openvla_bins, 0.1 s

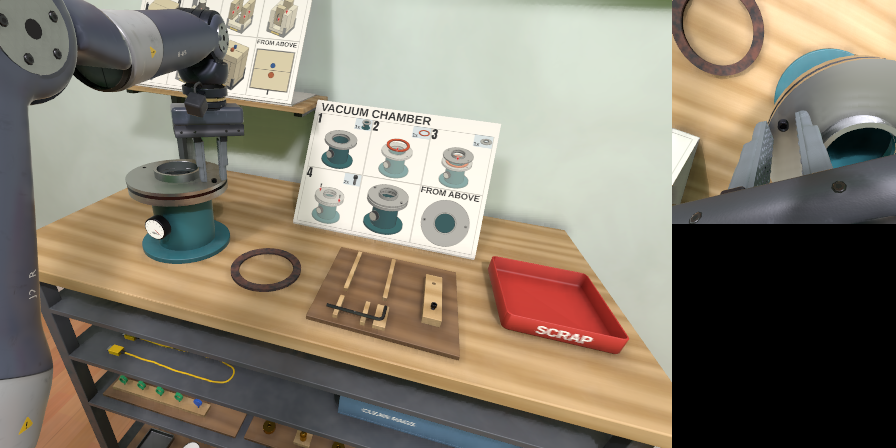R -226 -93 632, -8 88 47, -89 15 -42, 23. Base. Camera 405, 8 -87 -48

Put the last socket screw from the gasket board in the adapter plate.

133 124 123 128 124 126 54 128 128 128
